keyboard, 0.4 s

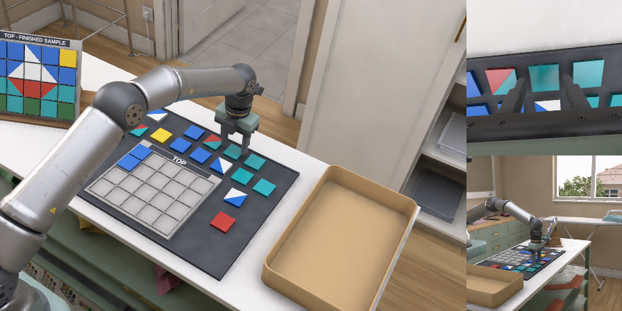R 66 919 972, 0 100 0, 84 0 -54, 54. Base. Camera 1818, 5 70 71, 100 -7 0

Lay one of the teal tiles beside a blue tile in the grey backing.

> f12 s1
